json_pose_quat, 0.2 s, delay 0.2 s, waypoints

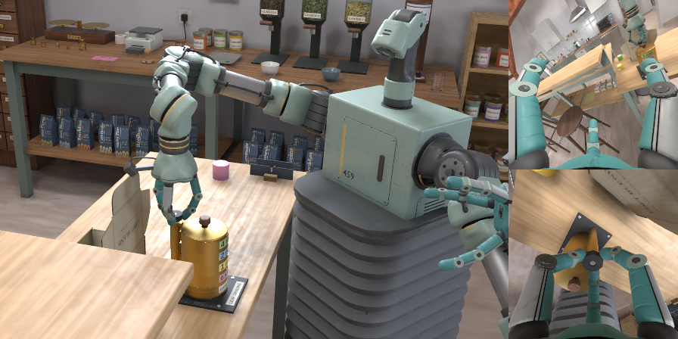R 493 -158 178, 0 0 -100, -72 -69 0, 24, tips 0 -21 146, 18 9 146, -16 11 146. L 269 339 344, 80 -60 -7, -60 -80 -4, 142, tips 0 82 147, 71 -41 147, -71 -41 147. Base. Camera 1044 875 801, -54 -74 -40, -82 58 4
{"right": {"position": [0.493, -0.158, 0.178], "rotation": [0.000, 0.920, -0.391, 0.002], "gripper": 0.024, "thumb": [0.000, -0.021, 0.146], "index": [0.018, 0.009, 0.146], "middle": [-0.016, 0.011, 0.146]}, "left": {"position": [0.269, 0.339, 0.344], "rotation": [0.202, 0.689, -0.247, 0.651], "gripper": 0.142, "thumb": [0.000, 0.082, 0.147], "index": [0.071, -0.041, 0.147], "middle": [-0.071, -0.041, 0.147]}, "base": [0.000, 0.000, 0.000]}

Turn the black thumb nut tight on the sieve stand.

{"right": {"position": [0.493, -0.157, 0.179], "rotation": [0.002, 0.779, -0.627, 0.002], "gripper": 0.009, "thumb": [0.000, 0.002, 0.133], "index": [-0.013, -0.007, 0.125], "middle": [0.013, -0.008, 0.125]}, "left": {"position": [0.269, 0.340, 0.344], "rotation": [0.201, 0.688, -0.247, 0.651]}, "base": [-0.001, 0.000, 0.000]}
